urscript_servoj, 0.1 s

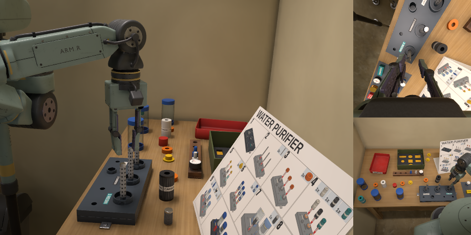R joints 110 109 -62 126 122 -100 -80, 475 -212 175, 0 0 -100, 97 23 0, 32. Torso joints 608. Base. Camera 437 -935 459, 20 94 -29, 98 -20 4
servoj([1.9116, 1.8978, -1.0760, 2.1923, 2.1332, -1.7527, -1.3917])
rq_move(187)
set_torso([0.608])
set_base([0.000, 0.000, 0.0000])

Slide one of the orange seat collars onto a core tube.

servoj([1.7711, 1.9425, -1.0699, 2.1659, 2.1680, -1.7399, -1.1667])
rq_move(135)
